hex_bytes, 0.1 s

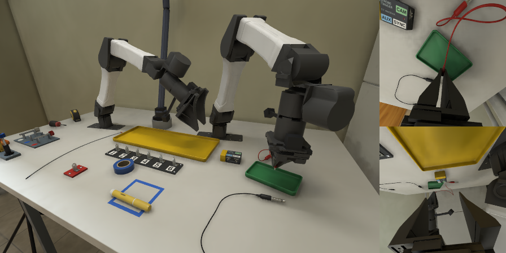R 26 209 563, 71 63 -33, 38 5 92, 72. L 220 263 400, -4 100 -2, 97 4 -23, 7. Camera 318, -1 36 93, 100 3 0

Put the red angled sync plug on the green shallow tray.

84980880E7FA8278060B7807805866804808800FFF
